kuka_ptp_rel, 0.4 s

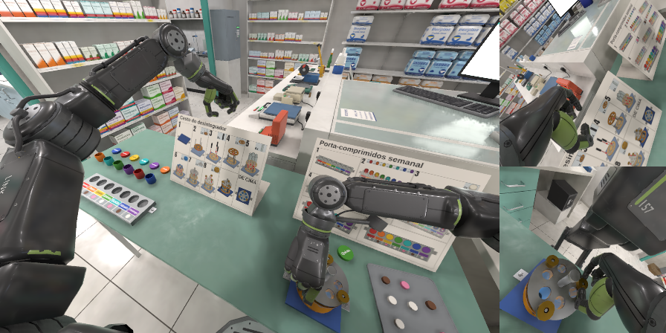R joints 87 35 -95 120 121 -82 -87, 251 -89 95, -1 0 -100, -98 20 1, 8, tips 16 30 107, 19 62 108, 7 45 63, -10 43 56, -22 42 51. L joints 105 37 -80 63 106 -78 -21, 603 201 321, 0 -1 -100, -64 77 0, 16, tips 17 -25 107, 17 -69 108, 7 -44 74, -10 -41 66, -21 -39 60. Torso joints 456. Base. Camera 107 17 553, 74 14 -65, 19 -98 0

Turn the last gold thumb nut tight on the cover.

R: PTP_REL {A1 -0.13, A2 0.89, A3 0.03, A4 0.81, A5 -0.57, A6 1.35, A7 1.77}
R: GRIP(0.0)
L: PTP_REL {A1 0.01, A2 0.03, A3 0.00, A4 0.08, A5 -0.01, A6 0.01, A7 0.05}
L: GRIP(16.4)
